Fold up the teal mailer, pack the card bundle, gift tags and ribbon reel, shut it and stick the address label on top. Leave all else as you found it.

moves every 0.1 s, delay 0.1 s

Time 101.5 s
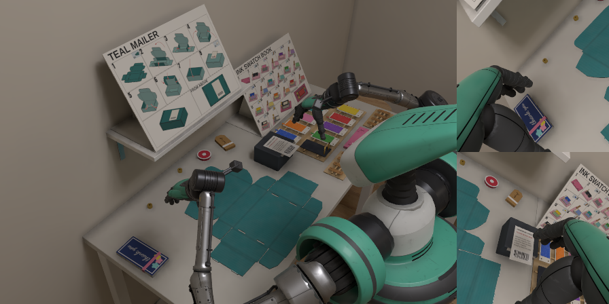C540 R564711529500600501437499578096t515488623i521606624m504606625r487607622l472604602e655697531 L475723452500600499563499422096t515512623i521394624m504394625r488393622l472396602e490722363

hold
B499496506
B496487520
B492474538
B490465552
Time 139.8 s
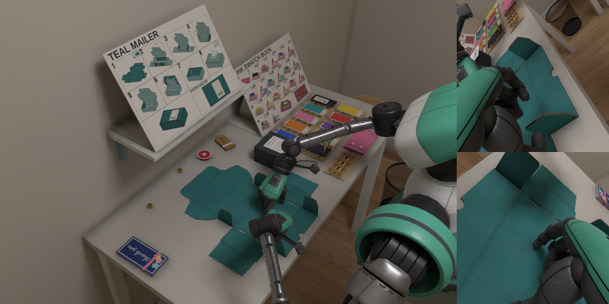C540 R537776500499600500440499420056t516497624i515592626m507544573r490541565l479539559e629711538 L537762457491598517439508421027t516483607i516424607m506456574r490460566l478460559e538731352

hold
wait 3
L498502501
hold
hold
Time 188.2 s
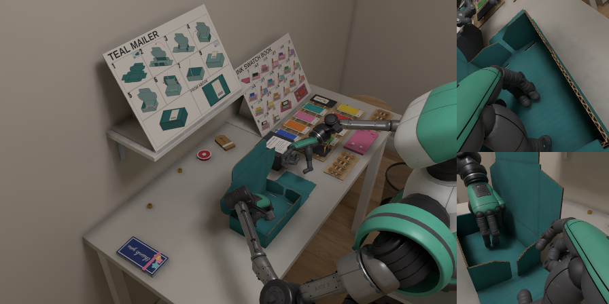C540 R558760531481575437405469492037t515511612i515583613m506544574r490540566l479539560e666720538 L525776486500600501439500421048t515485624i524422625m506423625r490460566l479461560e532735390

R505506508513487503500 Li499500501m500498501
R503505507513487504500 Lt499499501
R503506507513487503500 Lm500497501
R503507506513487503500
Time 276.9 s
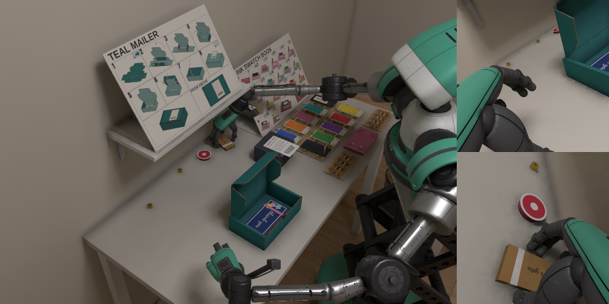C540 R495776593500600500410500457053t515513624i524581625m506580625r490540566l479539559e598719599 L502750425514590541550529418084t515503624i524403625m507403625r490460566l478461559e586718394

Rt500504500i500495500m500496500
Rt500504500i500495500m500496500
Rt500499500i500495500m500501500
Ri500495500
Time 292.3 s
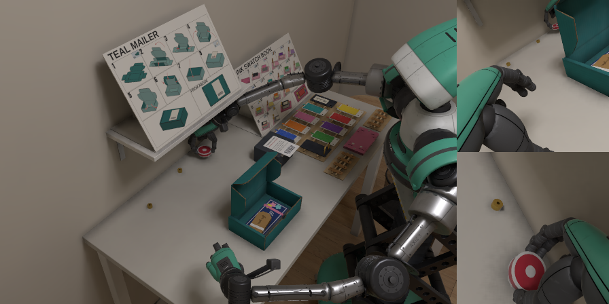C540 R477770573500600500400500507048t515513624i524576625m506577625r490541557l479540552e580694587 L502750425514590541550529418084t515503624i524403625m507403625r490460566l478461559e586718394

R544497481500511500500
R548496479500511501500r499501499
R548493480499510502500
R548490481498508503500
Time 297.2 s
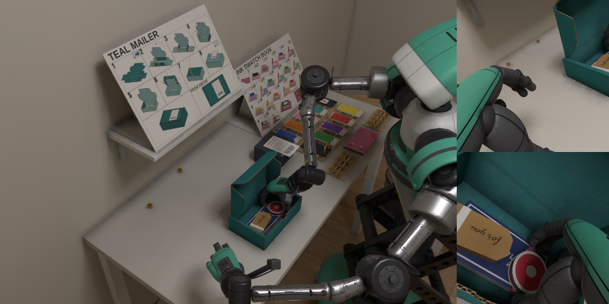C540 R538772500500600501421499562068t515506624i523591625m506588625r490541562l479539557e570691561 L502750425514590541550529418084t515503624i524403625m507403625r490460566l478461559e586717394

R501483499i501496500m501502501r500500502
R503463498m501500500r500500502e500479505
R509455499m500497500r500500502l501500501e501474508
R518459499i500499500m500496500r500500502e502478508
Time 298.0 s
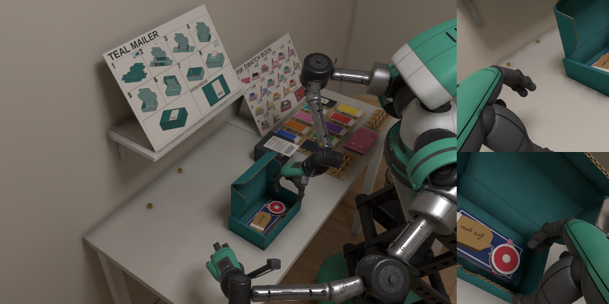C540 R551753497498600500423498563064t515507624i524586625m507586625r490541566l479539559e571681562 L502750425514590541550529418084t515503624i524403625m507403625r490460566l478461559e586718394

R535498518501497499500e503489512
R527499530500499498500e507482522
R515499526e507487520
R506499512500501498500
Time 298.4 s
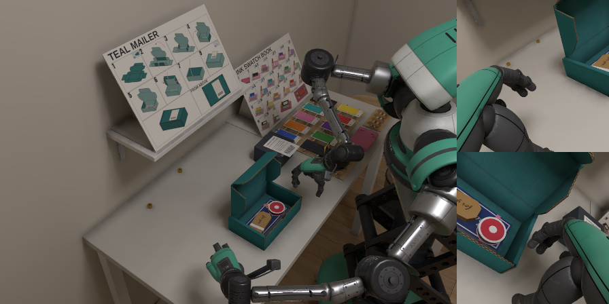C540 R564752505499600500421499561064t515507624i524586625m507586625r490541566l479539559e573676568 L502750425514590541550529418084t515503624i524403625m507403625r490460566l478461559e586717394

hold
hold
hold
hold
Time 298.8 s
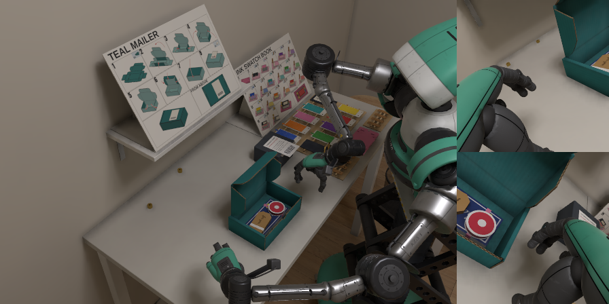C540 R565752506500600500421500562064t515507624i524586625m507586625r490541566l479539559e573676569 L502750425514590541550529418084t515503624i524403625m507403625r490460566l478461559e586717394

B500501498
B498506491
B496513479
B494522466
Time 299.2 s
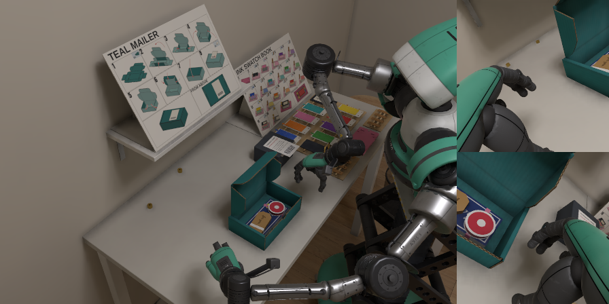C540 R565752507500600500422500563064t515507624i524586625m507586625r490541566l479539559e576676568 L501750427515590540548529417084t515503624i524403625m507403625r490460566l478461559e584717394

B493530455
B492537445
B491542436
B490547429
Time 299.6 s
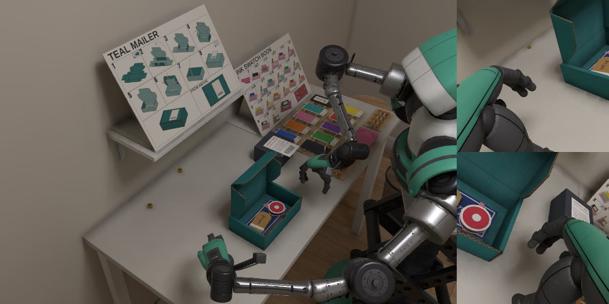C540 R570752504500600500432500573064t515507624i524586625m507586625r490541566l479539559e590676564 L495750434520590538536529412084t515503624i524403625m507403625r490460566l478461559e571717390

R500500500 B489550425
B489551423
B490550423
B490549426
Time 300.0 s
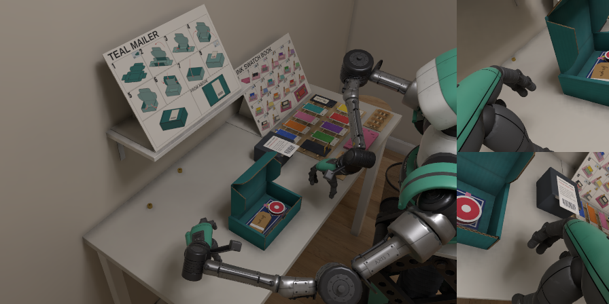C540 R576752500500600500449500586064t515507624i524586625m507586625r490541566l479539559e609676554 L488750448528590533516529406084t515503624i524403625m507403625r490460566l478461559e553717389

B490545431
B491541438
B492535447
B493528458
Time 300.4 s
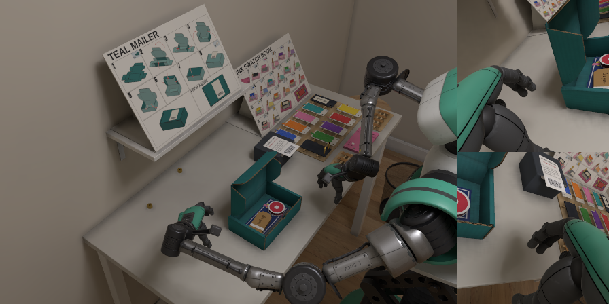C540 R581752496500600500467500594064t515507624i524586625m507586625r490541566l479539559e622676543 L484750461534590527498529404084t515503624i524403625m507403625r490460566l478461559e537717390

B495519470
B497511483
hold
hold
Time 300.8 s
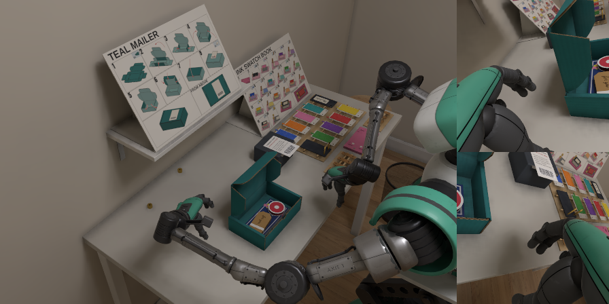C540 R582752493500600500474500597064t515507624i524586625m507586625r490541566l479539559e626676539 L483750466536590524491529405084t515503624i524403625m507403625r490460566l478461559e532717392

hold
hold
hold
R486489496503493502500 L500503505499494496500t500495500i500505500m500505500
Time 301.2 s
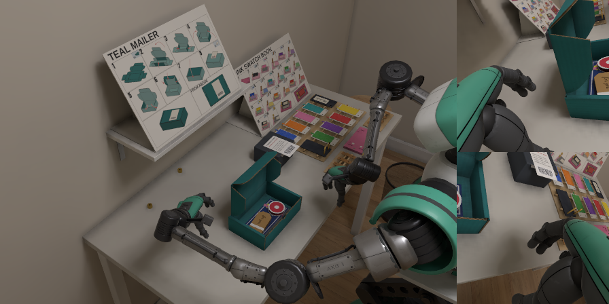C540 R582752494500600500474500597064t515507624i524586625m507586625r490541566l479539559e626676539 L483750466535590524491529405084t515503624i524403625m507403625r490460566l478461559e532717392

R473479492505487505500 L500507511498489491500t500489500i500511500m500511500
R466474490507484506500 L499509514498486489500t500495501i500503501m500502500
R466475490507483506500 L499510514499486489500t501483500i499508500m500508499r500500498l501500499
R466475490507483506500e493482488 L500509514499486490500t500498500i500503500m500503500r500501500l501500500
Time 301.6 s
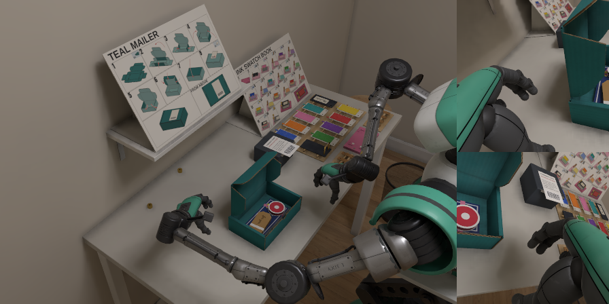C540 R571744491494600508457491590064t515507624i524586625m507586625r490541566l479539559e622670535 L483752471542586528509526404070t515496625i524410626m507410625r490460566l478461559e533719392

R466474490506483506500e496482489 L500509514498485490500t500500499i500502499m500505500r500500501
R467474490506483506500e497482489 L500509513498485489500t500500499i500501500m500503500r500500501l500500501
R467474491507483506500 L500508514498486489500t500501500m500501500
R467475491507483506500 L500510513498486490500
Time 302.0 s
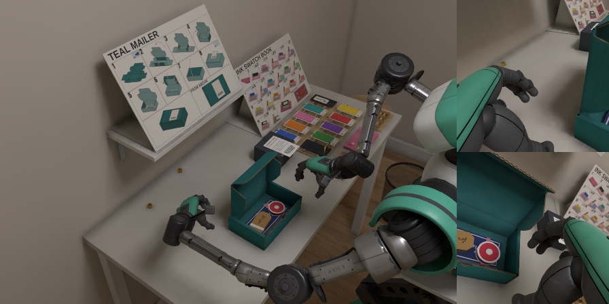C540 R557733487483598514438478576064t515507624i524586625m507586625r490541566l479539559e621662530 L483756477549580535532521408061t515491624i524414625m507415625r490460566l479461559e535722392

R466475491506483507500 L500510514498486490500t500501500
R466475491506483507500 L500509514498486490500
R466475492506484506500 L500509514498486489500
R465476495506486505500e500490494 L500509513499486490500
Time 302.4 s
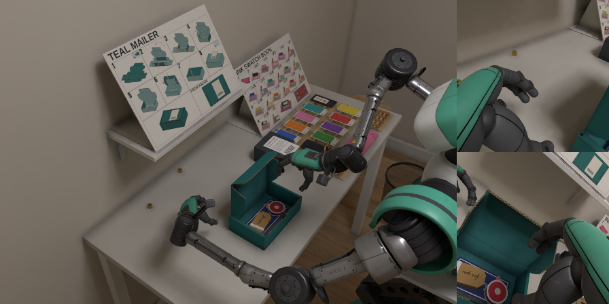C540 R540721483470594519423465553064t515507624i524586625m507586625r490541566l479539559e620659528 L483760484553573544555510417061t515491624i523415626m507415625r490460566l479461560e537725393

R462477499504489505500 L502509514499487490500
R458479506502493503500 L508509519499492492500
R456483513500497502500 L514509525499499493500
R456494521e491508494 L522509532500507495500
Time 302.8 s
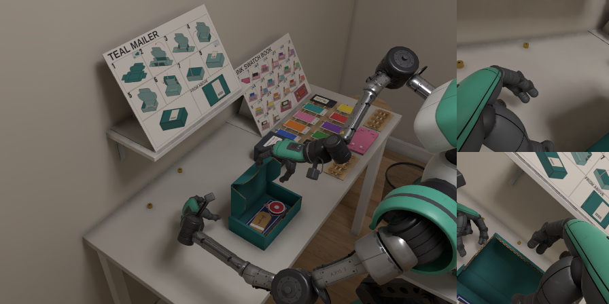C540 R525713484465592520419460543064t515507624i524586625m507586625r490541566l479539559e618658525 L486764490555567549565502424061t515491624i523415626m507415625r490460566l479461560e538728396

R460503525e491509494 L527509535501511497500
R475505518 L523506524501510499500
R491503508500500501500 L515502509501506500500
L510499501
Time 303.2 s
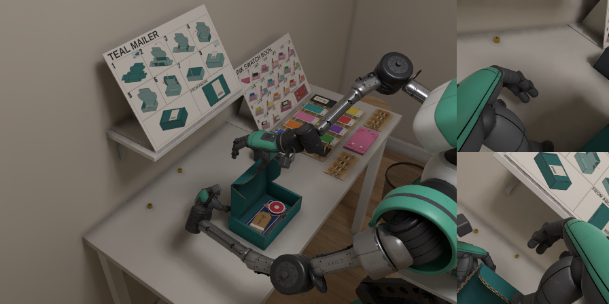C540 R512713492465592519419460543064t515507624i524586625m507586625r490541566l479539559e616661523 L495767501564564542555500417061t515491624i523415626m507415625r490460566l479461560e539729405

L509500500500502500500
L505500500
hold
hold
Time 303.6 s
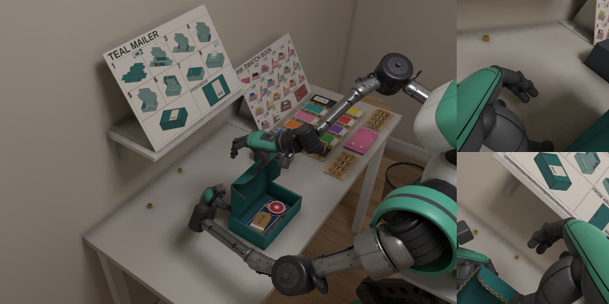C540 R512714492464591519419459543064t515507624i524586625m507586625r490541566l479539559e616661523 L498767501565564541553500415061t515491624i523415626m507415625r490460566l479461560e539729404

L500500500
hold
hold
R501499499 L501499500
L501499501
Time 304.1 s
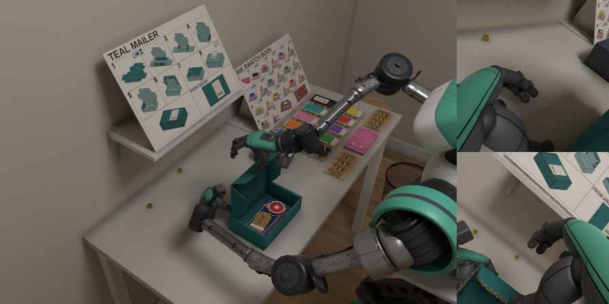C540 R512714492464591519419459543064t515507624i524586625m507586625r490541566l479539559e616661523 L498767501565564541553500415061t515491624i523415626m507415625r490460566l479461560e539729404

hold
hold
hold
R500502500t500505500i500494500m500494500
R500505500t500511500i500489500m500489500
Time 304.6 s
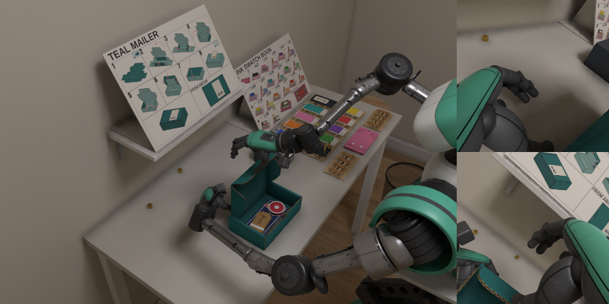C540 R512713492464591519419459543064t515507624i524586625m507586625r490541566l479539559e616661523 L498767502565564541553500415061t515491624i523415626m507415625r490460566l479461560e539729404

R501507501t500511500i500488500m500488500
R501506501t500509500i500495500m500495500
R501506501t500503500i500496500m500496500
R500506500t500503500
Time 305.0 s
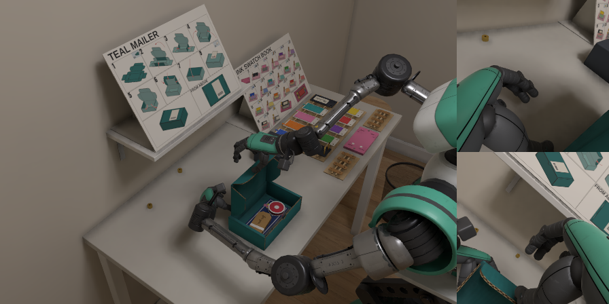C540 R512716492464591519419459543042t515519625i524575625m507575625r490541566l479539559e615662524 L498767502565564541553500415061t515491624i523415626m507415625r490460566l479461560e539729404

R500506500t500504499i499496499m499496499
R500506500t501513498i499492499m499492498r500500497l500500498
R501507500t500499500i500500501m499500500r500500501l500499500
R501507500t500497501i500502501m500502501
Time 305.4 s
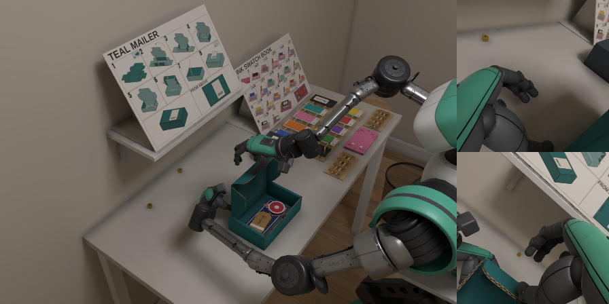C540 R512719492464591519419459543028t515526623i523569625m506569624r490541564l479539559e615664524 L498767502565564541553500415061t515491624i523415626m507415625r490460566l479461560e539729404

R504508498r500500502l500500501
R507510495t500496500
R508512494t500496501
R508512495
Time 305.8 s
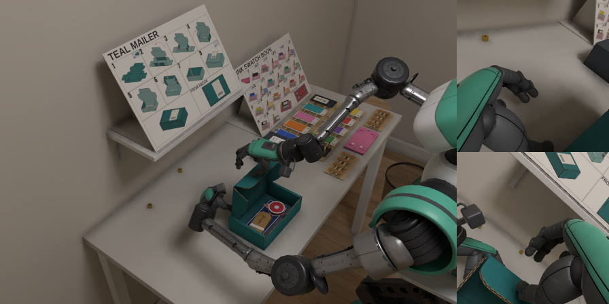C540 R514722491464591519419459543035t516523624i523573626m506573626r490540566l478539559e615665524 L498767502565564541553500415061t515491624i523415626m507415625r490460566l479461560e539729404

R508513494t499495501e498501498
R508512495
R508512494
R509513494
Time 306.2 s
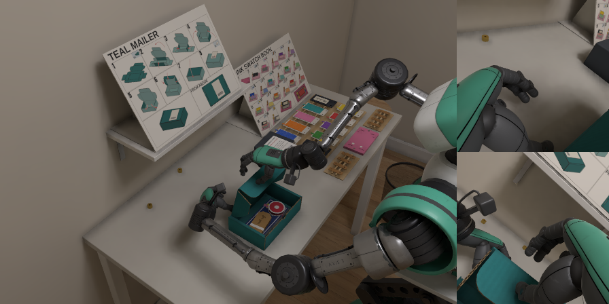C540 R517727489464591519419459543036t516522625i523573626m506573626r490540566l478539559e614666524 L498767502565564541553500415061t515491624i523415626m507415625r490460566l479461560e539729404

R511515492t498495500 L501500500
R513517491 L502500499
R514519490 L502500498
R513520490 L502499498
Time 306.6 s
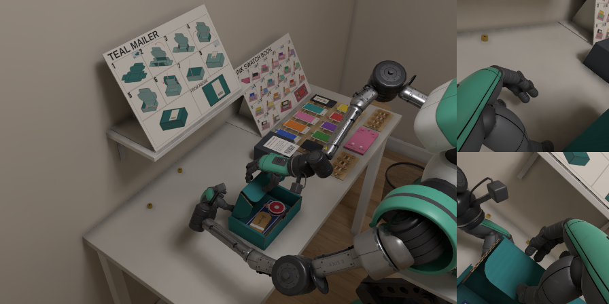C540 R522733485464591519419459543039t514519625i523574626m506573626r490540566l478539559e613668524 L499767501565564541553500415061t515491624i523415626m507415625r490460566l479461560e539729403

R511521491500500499500t500499500e496506497 L502499499500500501500
R510521493499500498500e496507497 L502500499
R508522494499500498500t501501500i501499500e495509496
R507524495499500497500i501499499 L502500499
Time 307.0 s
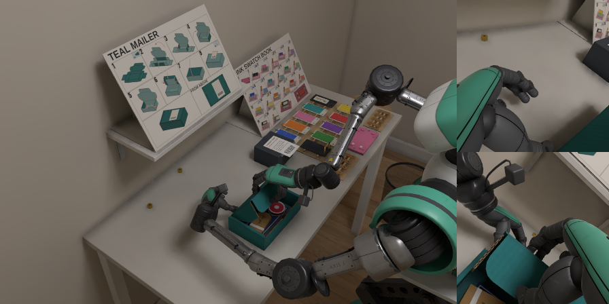C540 R527742481466592518419461543041t514517624i523574626m506573626r490540566l478539559e612672523 L500767501564565541553500415060t515491624i523415626m507415625r490460566l479461560e540730402

R505524496498500496500t501502500i501498499 L502500499t500501500
R503524498498500497500i500497499m500499499e498518502
R502519499t501509499i499496500m500497499r500500499l501500499e498520502
R503515499501500502500t501512498m500496499r500500497l501500498e499519502 Lt501504500
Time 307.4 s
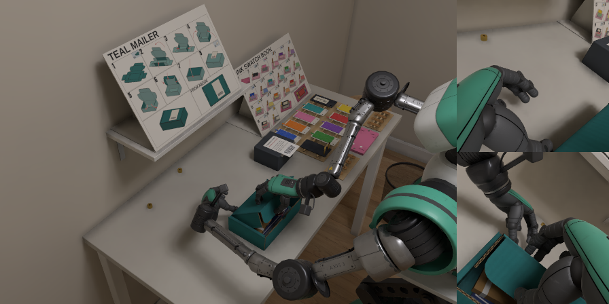C540 R529750480469594516417465544045t515514625i524573625m506573625r490540566l478539559e611678523 L500767500565565541553500415059t514489624i523415626m507415625r490460566l479461560e540730401

R503512499503500504500t500513498l501500497e499517501
R504511499504500506500r500500497e499518500
R504512498505500508500e499522500 Lt501505500
R504511498504500508500t499509499e500525500
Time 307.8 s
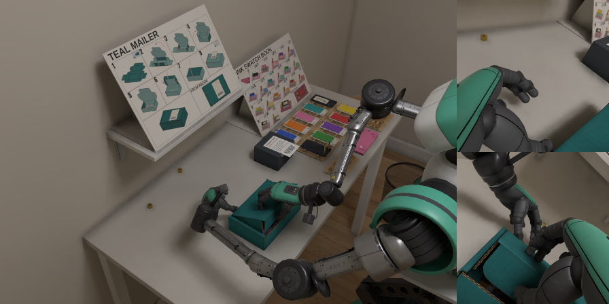C540 R530754478462590520420457542040t515517624i524572625m506572625r490540563l479539557e610685523 L500767500565565541553500415059t515490624i523415626m507415625r490460566l479461560e540730401

R503507499500500500500m500496499r500501499l500501499e504520505 L500501500t501505500
R501501499495500490500i500497499e506508508 L499500501t501505500
R500497499492501484500t499507499m500495499r500501498 L499500501
R501497499491500483500l500500499 L498500502
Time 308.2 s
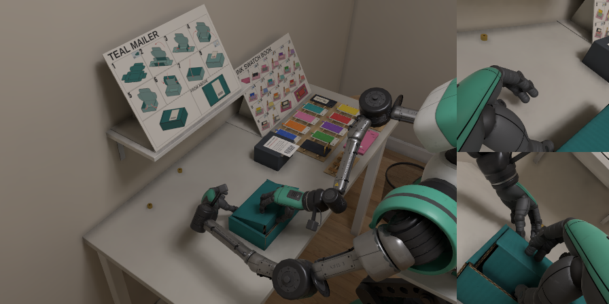C540 R531756478466592518418461543040t515518624i524573625m506574625r490541562l479540556e612690525 L499767501565565541553500415062t515492625i523415626m507415625r490460566l479461560e540730402

R501500499491500483500 Lt500503499
R500503499491500483500t501506499i499497500m500496499r500500499 L498499501t500501499
R500507499491500484500t501506499i499497500m500496499r500500499l500500499e499500499 Lt500498500
R500510499492500486500r500501498l500501498 Lt499497500
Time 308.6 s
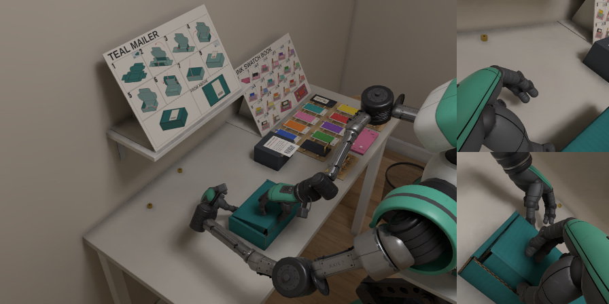C540 R532756477489599506412488547033t515522624i524571625m506570625r490541560l478540555e612689526 L499767501565565541553500415064t516495624i523415626m507415625r490460566l479461560e539729403

R500512499495500490500t500503500i500497500 L500500500
R501512499496499493500t500500501i500501500m500502500l501500500
R501508499t500495501i501504500m500505501r500497505l501498506
Ri501505501r500498507
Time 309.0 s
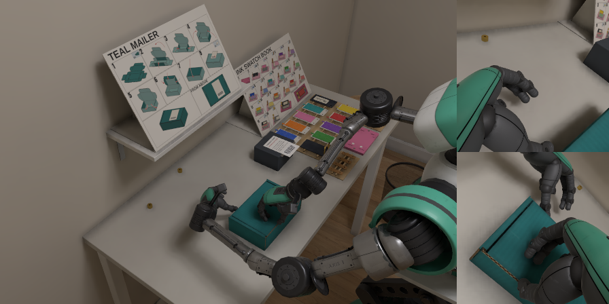C540 R533760476503600498411503546029t515526624i523569625m506569624r490542559l479541553e612691526 L499767501565565541553500415062t515492624i523415626m507415625r490460566l479461560e539730403

Ri501506501
hold
Ri501506501l500500501
Rm501503501r500500501
hold
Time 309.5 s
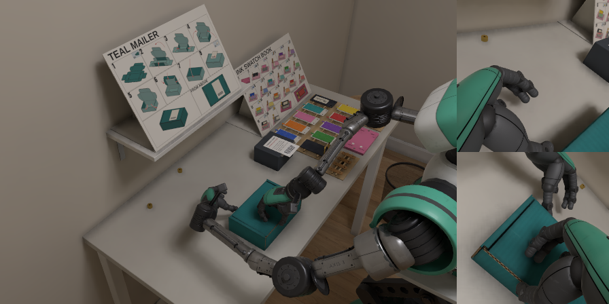C540 R533760476502600498411503546035t515521624i523571625m506572625r490540566l479539560e612691526 L499767501565565541553500415062t515492624i523415626m507415625r490460566l479461560e539730403

Ri501507502m501503502
Rm500503502
Ri502507502m500504502 L498501500
Ri502508501
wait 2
R503488507503501504500i501508501 L493494494499497502500
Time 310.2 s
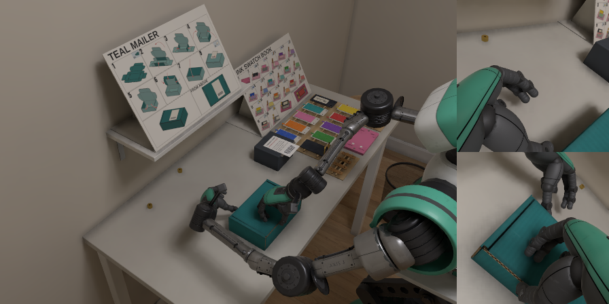C540 R533760476502600498411503546036t515521624i524572625m506572625r490540566l479539560e612691526 L499767501564565541553500415062t515492624i523415626m507415625r490460566l479461560e539729403

R507473515506501510500 L486489488497494504500e495493480
R513474527508501514500i500499500m500500499 L483486484496492505500
R519488537509501515500i499495499m500498499e525488527 L485485485496492505500
R522499545509502515500i499494499e529494528 L485485485496492505500
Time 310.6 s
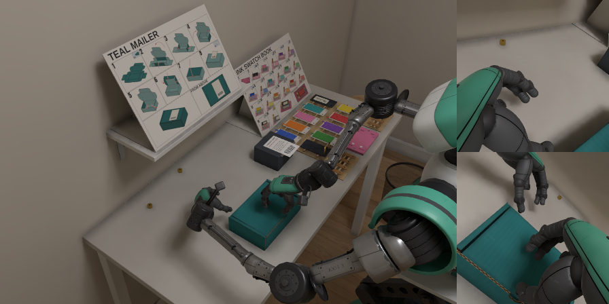C540 R538752486485598509413483547040t515521624i525577626m506575626r490540566l479539560e619686534 L492762496556571543561500421062t515492624i523415626m507415625r490460566l479461560e537727395

R522503547509503515500e531498527 L485487486497492505500
R522505547509503515500m500499500e532503524 L490492491498495503500
R522505546509502515500e533504522
R522505547510502515500e534505520
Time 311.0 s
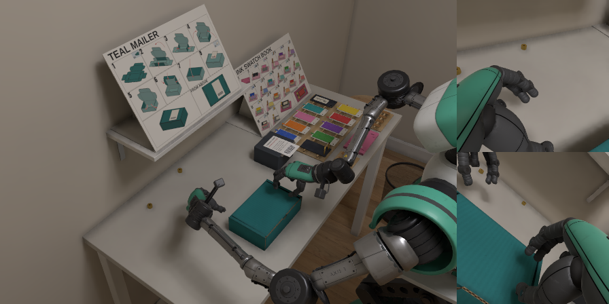C540 R547753509462589524423455545037t515521624i524573625m506573625r490540566l479539560e633686545 L488759492549574545567500426062t515492624i523415626m507415625r490460566l479461560e536724390

R522506548510503515500e534508518
R522506547509503515500
R521506547509502515500e542521515
R521505547510502515500e548528512
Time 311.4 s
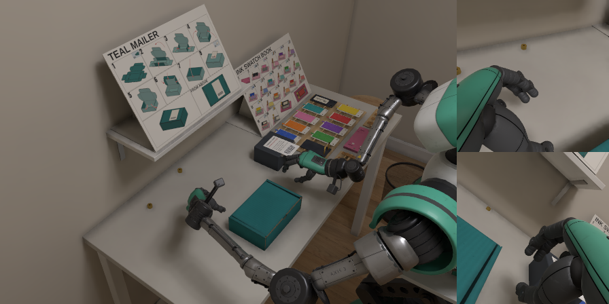C540 R556755529445575536436434540037t515521624i524573625m506573625r490540566l479539560e649691552 L488759492550574545567500426062t515492624i523415626m507415625r490460566l479461560e536724390

R522506548510503515500e548529508
R522506548509503515500e542523503
R520508547509503515500e535521500
R513513543509502515500e520522497
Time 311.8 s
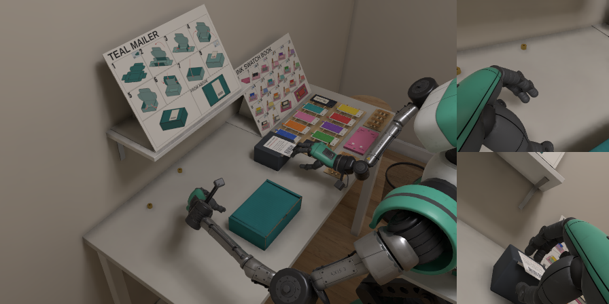C540 R563756546434559547451420534037t515521624i524573625m506573625r490540566l479539560e667701554 L488759492549574545567501426062t515492624i523415626m507415625r490460566l479461560e537724390

R506519535508502513500e504522495
R501514521505501508500
hold
hold
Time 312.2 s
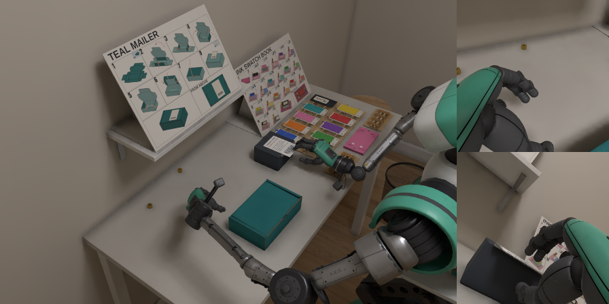C540 R564761556428547551462412528037t515521624i524573625m506573625r490540566l479539560e667707552 L488759492550574545567500426062t515492624i523415626m507415625r490460566l479461560e536724390

hold
hold
hold
R493500505501500500500t500504500i500495500m500495500
R487500509
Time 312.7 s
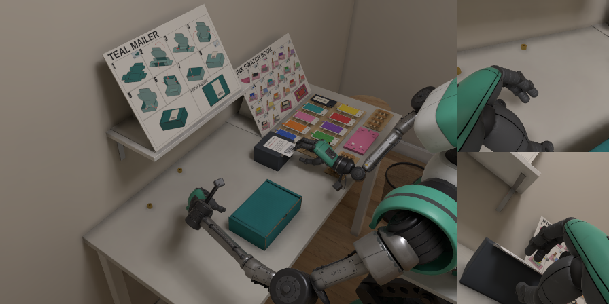C540 R564761556429547552462412528037t515521624i524573625m506573625r490540566l479539560e667707552 L488759492550574545567500426062t515492624i523415626m507415625r490460566l479461560e537724390

R485500510i500495500m500494500
R488499509t500503500i500495500m500494500
R491500506t500503500i500495500m500494500
R494499504t500503500i500495500m500494500
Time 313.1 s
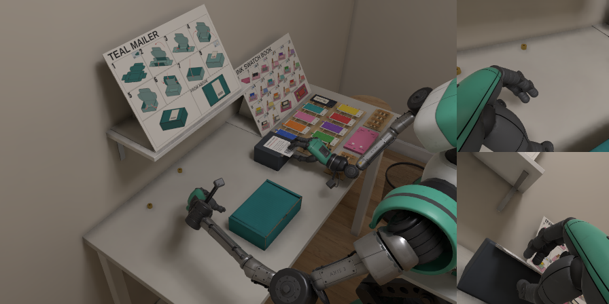C540 R559761560429547552462412527026t516525624i524566626m506565626r490540566l479539560e664708552 L488759492550574545567500426062t515492624i523415626m507415625r490460566l479461560e537724390

R497500502t499504500i500494500m500494500
Rt499504500i500494500m500494500
R500500500t500504500i500494500m500500499
Rt500504500i500499499m500501499
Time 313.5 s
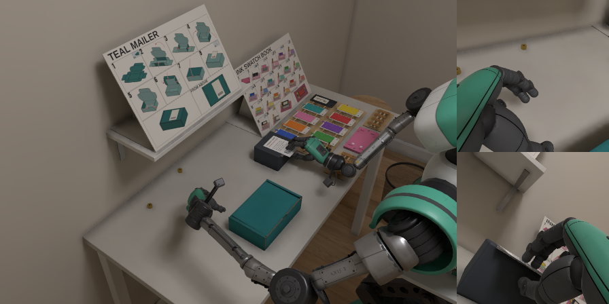C540 R557761561428547552462411527016t515530624i524560626m506560626r490540566l479539560e663708552 L488759492549574545567500426062t515492624i523415626m507415625r490460566l479461560e537724390

Rt500504500i500500499 L500500500
Rt500504500
Rt500504500
Rt500504500i499500500
